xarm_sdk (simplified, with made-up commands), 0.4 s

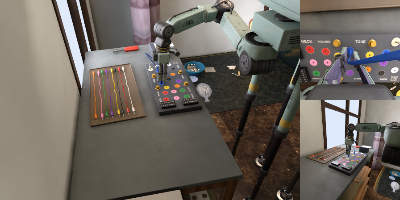R 593 -206 68, 6 0 -100, 0 -100 0, 15. Base. Camera 784 778 728, -10 -77 -63, -98 17 -5
arm.set_servo_cartesian([593.1, -205.5, 68.4, -179.9, -3.5, -0.3])
arm.set_gripper_position(106)
base.move(0.0, 0.0, 0.0)

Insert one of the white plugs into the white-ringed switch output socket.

arm.set_servo_cartesian([573.8, -206.1, 169.8, -180.1, 0.1, -0.3])
base.move(-0.1, -0.1, 0.0)
